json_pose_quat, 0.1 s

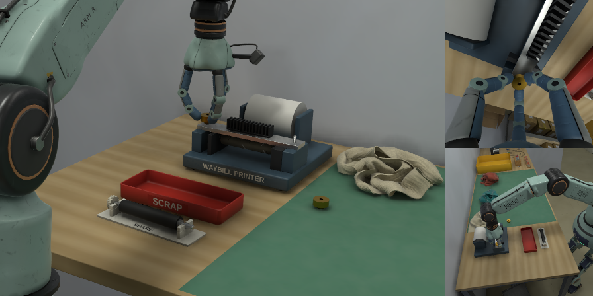R 604 -123 99, -2 -1 -100, -91 42 2, 23, tips 0 -20 146, 17 9 147, -16 10 146. Base. Camera -737 -372 519, 93 15 -34, 17 -98 4
{"arm": {"position": [0.604, -0.123, 0.099], "rotation": [0.011, 0.539, -0.842, -0.004], "gripper": 0.023, "thumb": [0.000, -0.020, 0.146], "index": [0.017, 0.009, 0.147], "middle": [-0.016, 0.010, 0.146]}, "base": [0.000, 0.000, 0.000]}

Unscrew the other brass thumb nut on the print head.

{"arm": {"position": [0.603, -0.123, 0.100], "rotation": [0.009, 0.368, -0.930, 0.000], "gripper": 0.027, "thumb": [0.000, -0.023, 0.146], "index": [0.020, 0.011, 0.147], "middle": [-0.019, 0.011, 0.146]}}
